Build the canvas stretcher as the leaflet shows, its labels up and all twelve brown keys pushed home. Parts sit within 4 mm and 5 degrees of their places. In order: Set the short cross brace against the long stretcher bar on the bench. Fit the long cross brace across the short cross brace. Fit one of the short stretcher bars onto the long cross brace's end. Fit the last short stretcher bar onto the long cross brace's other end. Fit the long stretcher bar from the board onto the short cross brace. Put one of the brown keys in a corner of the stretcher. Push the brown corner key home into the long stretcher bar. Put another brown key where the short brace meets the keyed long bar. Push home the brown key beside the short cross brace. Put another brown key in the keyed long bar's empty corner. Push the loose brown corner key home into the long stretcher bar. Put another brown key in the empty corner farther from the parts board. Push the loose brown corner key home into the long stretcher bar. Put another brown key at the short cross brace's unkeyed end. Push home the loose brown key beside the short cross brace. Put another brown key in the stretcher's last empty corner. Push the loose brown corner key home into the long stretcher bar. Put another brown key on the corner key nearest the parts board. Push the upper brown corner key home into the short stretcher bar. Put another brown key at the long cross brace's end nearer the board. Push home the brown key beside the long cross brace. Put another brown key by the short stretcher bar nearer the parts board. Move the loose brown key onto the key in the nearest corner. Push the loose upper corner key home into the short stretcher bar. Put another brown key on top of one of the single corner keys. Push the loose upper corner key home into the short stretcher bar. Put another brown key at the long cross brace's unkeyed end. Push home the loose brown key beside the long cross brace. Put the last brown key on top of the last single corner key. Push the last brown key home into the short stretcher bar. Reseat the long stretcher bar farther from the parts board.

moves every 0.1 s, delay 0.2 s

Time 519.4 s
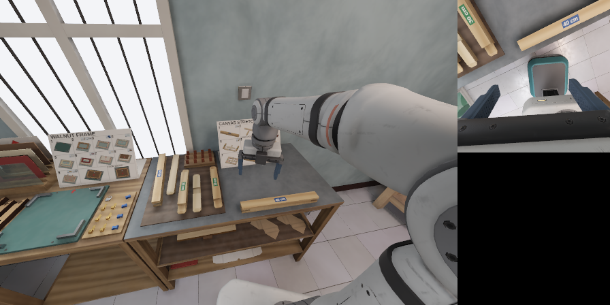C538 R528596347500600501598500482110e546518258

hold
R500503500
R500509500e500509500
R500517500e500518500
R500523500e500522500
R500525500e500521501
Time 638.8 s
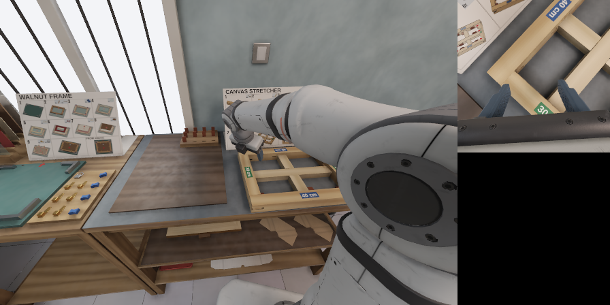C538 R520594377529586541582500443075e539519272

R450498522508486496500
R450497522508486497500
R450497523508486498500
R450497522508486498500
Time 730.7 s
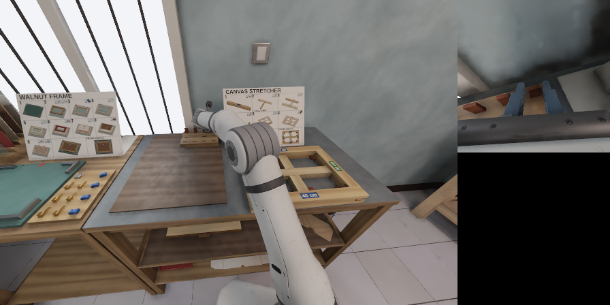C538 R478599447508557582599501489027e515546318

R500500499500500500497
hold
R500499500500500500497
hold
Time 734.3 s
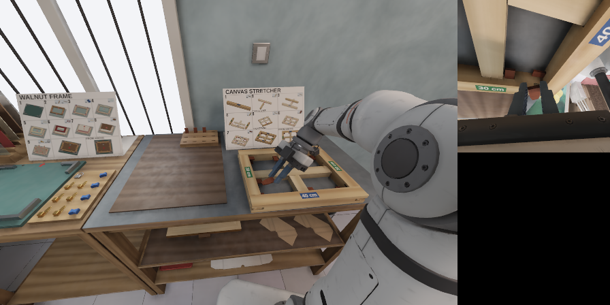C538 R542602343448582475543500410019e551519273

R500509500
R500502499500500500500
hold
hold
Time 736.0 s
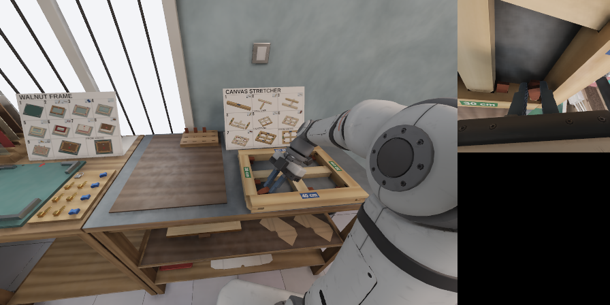C538 R537607340450583474546499411019e550519273

hold
R500500500500500500503
hold
hold
hold
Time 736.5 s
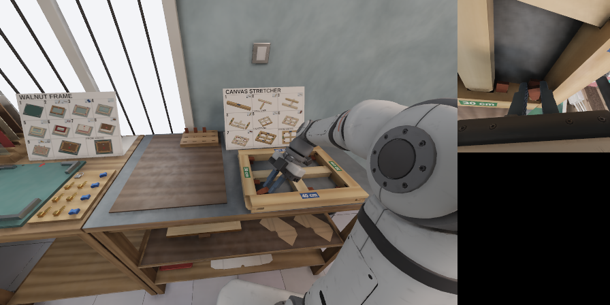C538 R537606340450583474546500411022e550519273

R501499500
R505493502
R508486504
R509485505
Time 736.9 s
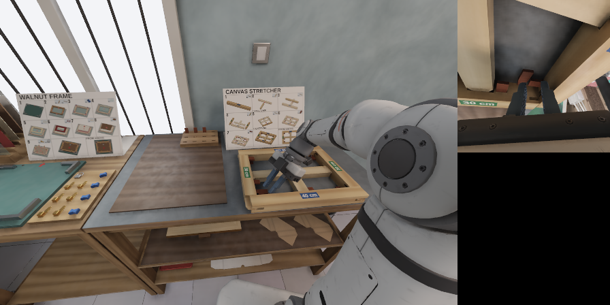C538 R538605341450583474546500411022e551519273

R508487504
R505492502
hold
hold
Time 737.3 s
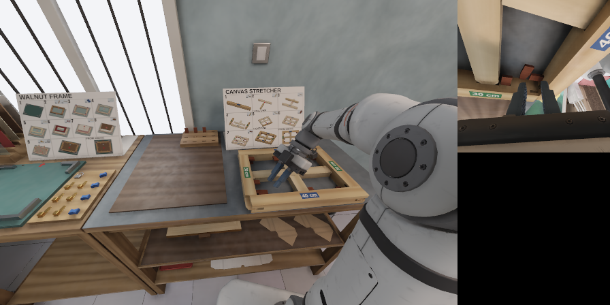C538 R541600342450583474546500411022e551519273

hold
R501494501501497499540
R501489502502494498540
R496492502503488495540
R491498500505482493540
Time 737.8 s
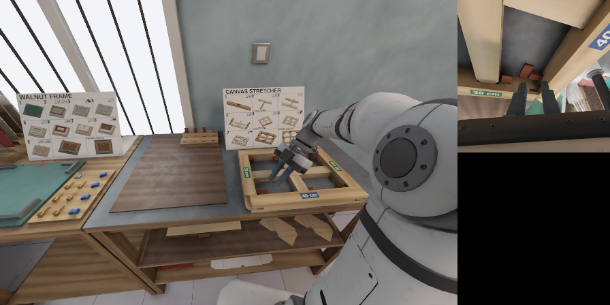C538 R541598342452583473548500412028e551519272

R486501500507477491540
R484501499509474490540
R482501501511471491538
R481501501513468492500
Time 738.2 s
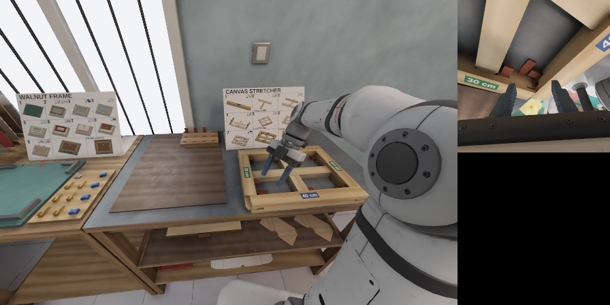C538 R537597343470590469571500430064e548519271

R480501503515468493500
R480501503515469494500
R481501503514471497500
R482501503513475499500
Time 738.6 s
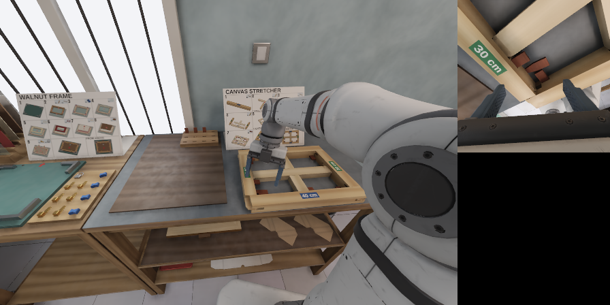C538 R529598343494598481595500470098e545518265

R485504503511480499500
R489508502508485500500
R494516502504491501500
R498521500
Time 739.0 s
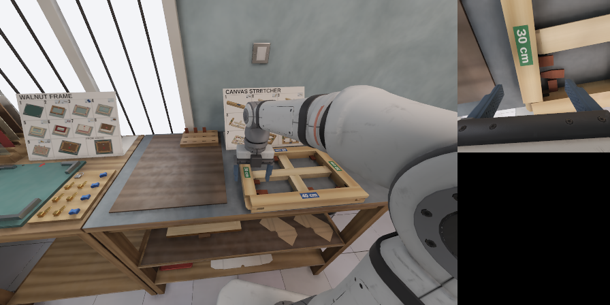C538 R521599345501600498600499505098e546518259

R499515500
hold
hold
hold
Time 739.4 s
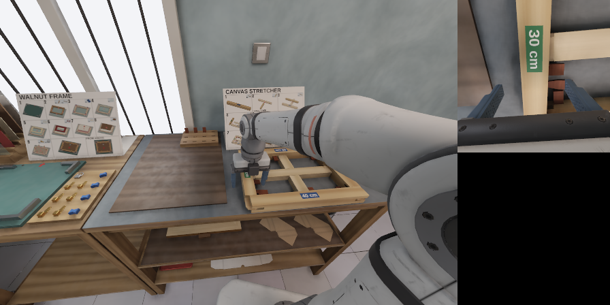C538 R520606345500600500599500511098e545518261

R504501500501500500497
R507501500501500500496
R509501500
R508502501501501500497
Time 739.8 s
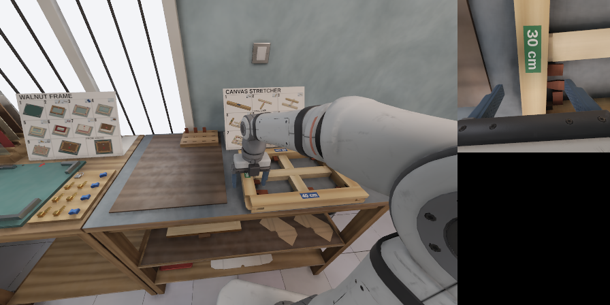C538 R522606345500600501599500511094e545518260

hold
R502500500500500500497
hold
R500500500500500500497
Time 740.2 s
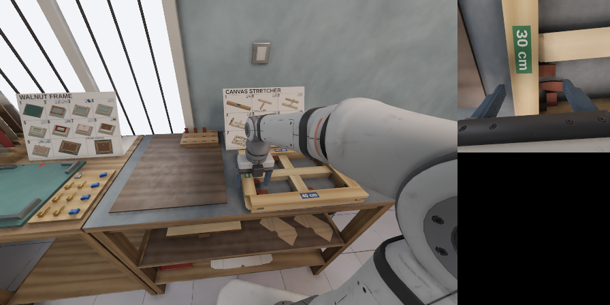C538 R524606345500600501600500510088e546518259

hold
R500500500500500500497
R500499500
R500499500500500500497
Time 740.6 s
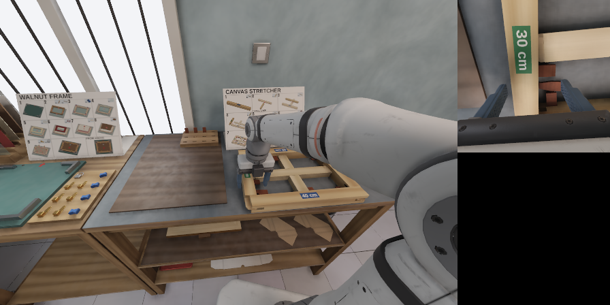C538 R524607345500600501600500510082e546518259

hold
R500500500500500500497
hold
R500500500500500500497
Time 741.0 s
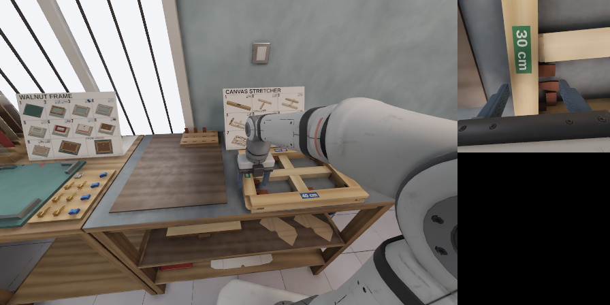C538 R524606345500600501600500510076e546518259

hold
R500500500500500500497
hold
R500500500500500500497
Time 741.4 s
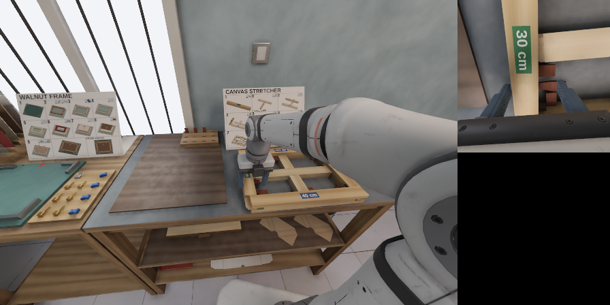C538 R524606345500600501600500510070e546518259

hold
R500500500500500500497
hold
R500500500500500500497
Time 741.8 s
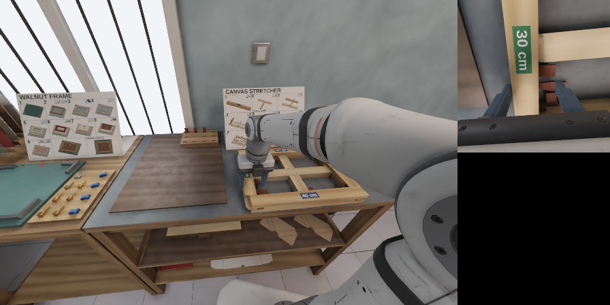C538 R524606345500600501600500510064e546518259

hold
R500500500500500500497
hold
R500500500500500500497
